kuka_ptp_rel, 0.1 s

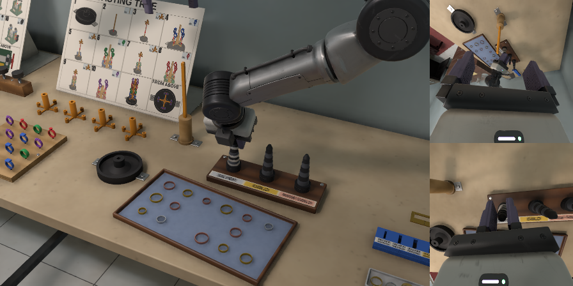R joints -1 41 -87 101 -33 -65 -75, 141 -191 94, 51 -2 -86, -3 -100 0, 21. L joints 23 20 -62 118 46 -102 117, 279 13 319, -20 -18 -96, 67 -74 0, 94. Torso joints 728. Base. Camera -669 -430 670, 77 27 -57, 34 -94 0

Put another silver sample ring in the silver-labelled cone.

R: PTP_REL {A1 -0.66, A2 -0.58, A3 0.02, A4 -1.42, A5 -3.41, A6 -0.38, A7 1.94}
R: GRIP(11.0)
